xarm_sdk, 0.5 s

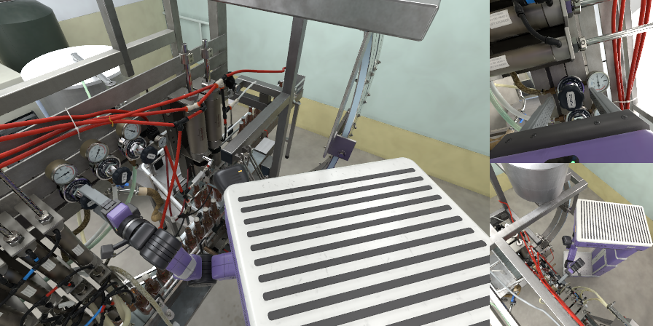R 512 596 1584, 70 71 0, 0 0 100, 82. Camera 23 290 2156, 68 -17 -71, -22 -97 3
arm.set_servo_cartesian([512.2, 595.7, 1584.1, 90.0, -0.1, 135.2])
arm.set_gripper_position(631)

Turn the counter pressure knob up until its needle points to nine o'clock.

arm.set_servo_cartesian([521.4, 534.5, 1585.7, 90.0, -13.8, 135.4])
